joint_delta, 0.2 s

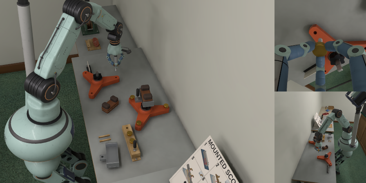R joints -40 32 97 -7 46 -156, 388 333 156, 0 0 -100, -94 -34 0, 20, tips 0 -19 145, 15 9 145, -15 9 144. Torso joints 284. Base. Camera 97 -1091 1237, 21 71 -67, 96 -28 1

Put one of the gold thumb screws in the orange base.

R492546483497466405486t500520489i476485483m524485484
